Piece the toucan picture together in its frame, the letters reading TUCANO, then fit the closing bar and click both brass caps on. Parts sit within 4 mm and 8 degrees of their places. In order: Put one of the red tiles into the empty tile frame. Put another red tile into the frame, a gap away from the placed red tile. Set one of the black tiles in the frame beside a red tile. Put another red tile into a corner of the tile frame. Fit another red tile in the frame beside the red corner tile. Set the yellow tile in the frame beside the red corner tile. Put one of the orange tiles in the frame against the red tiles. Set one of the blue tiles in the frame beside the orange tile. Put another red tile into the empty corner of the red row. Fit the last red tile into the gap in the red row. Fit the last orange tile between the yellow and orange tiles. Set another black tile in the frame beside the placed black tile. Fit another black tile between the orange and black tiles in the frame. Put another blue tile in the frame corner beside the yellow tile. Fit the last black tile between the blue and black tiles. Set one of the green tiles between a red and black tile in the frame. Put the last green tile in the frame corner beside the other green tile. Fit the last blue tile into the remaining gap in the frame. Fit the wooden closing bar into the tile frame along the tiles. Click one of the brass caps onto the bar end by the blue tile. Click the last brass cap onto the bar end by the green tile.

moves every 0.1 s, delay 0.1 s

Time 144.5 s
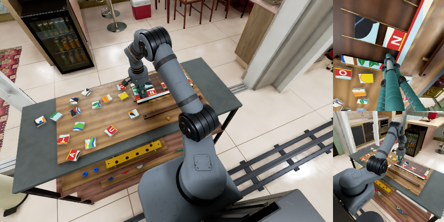C555 R462684404500600500599500487003e490573366

R506500484499500500500e507495494
R509500479
R511500473
R512501470
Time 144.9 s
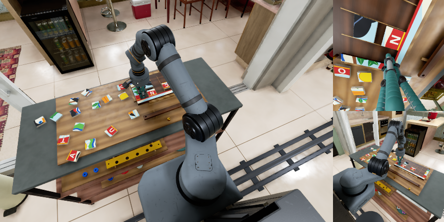C555 R464684401498600503599502488004e493570361

R511501473
R510500477
R510500476
R511500475
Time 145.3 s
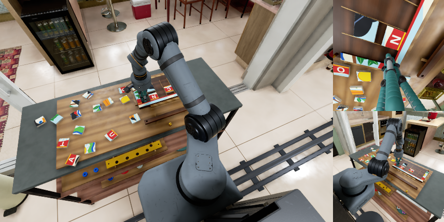C555 R467684394499600503599502488004e495567358

R511500474
R511500475
R510500477
R510500478
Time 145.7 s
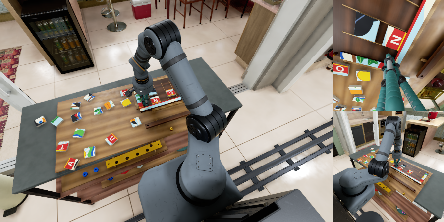C555 R469684387499600503599502488004e496564356

R509500481
R507500485
R503500494
R499499502
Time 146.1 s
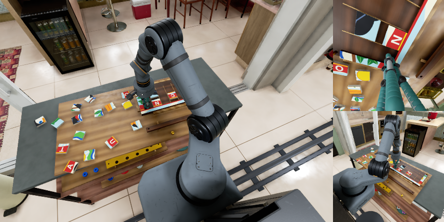C555 R471684383499600502599501487004e496563355

R498499504
hold
hold
hold
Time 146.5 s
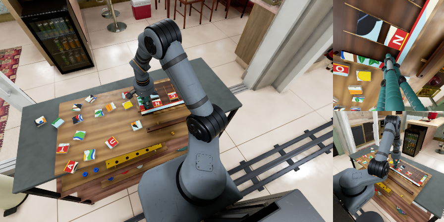C555 R471684385500600500599500487004e496564356

R500497500
R499493500
R494486497
R488481493500499501540
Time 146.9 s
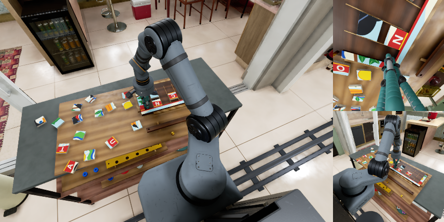C555 R470682384500600500599500487004e496562355

R477480486500499502540
R467483480500499502540
R459489475500498503540
R454495472500498503540
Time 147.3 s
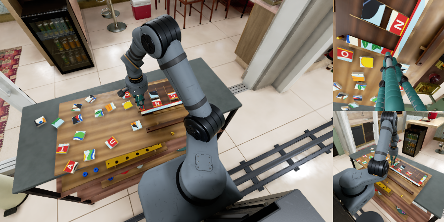C555 R458674378497600500599503489023e491558348

R452498471500498503540
R451499471500498504535
R451499472500498504500
R452499472500498504500
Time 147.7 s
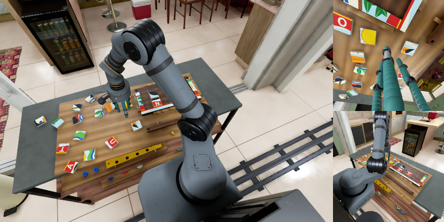C555 R437673365492600501599508492058e479559341

R452499471500498504500
R451500471500498504500
R452499472500498504500
R452499471500498505500
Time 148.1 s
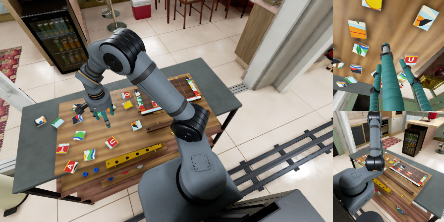C555 R416672352487599500599513495071e467562334

R451499471500498505500e476512484
R452499472500498504500
R452499472500497504500
R451499472501498504500
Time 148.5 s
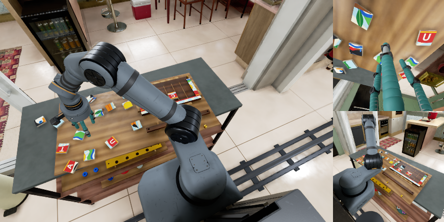C555 R394672339482598500598518498071e455568326

R452501472501498504500
R454502472500498505500
R459503476500498504500
R466503481500499503500
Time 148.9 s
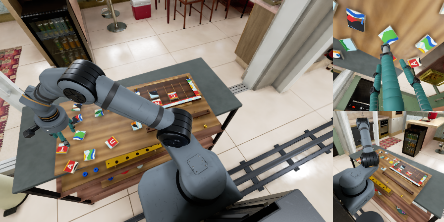C555 R374672327477597499597523501071e442575319

R477502487500499503500
R487501492
R495500498
hold
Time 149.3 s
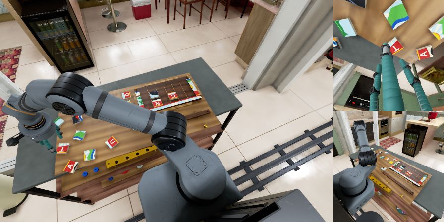C555 R365673321474597499597526503071e438578316

hold
hold
R501508499
R503517499
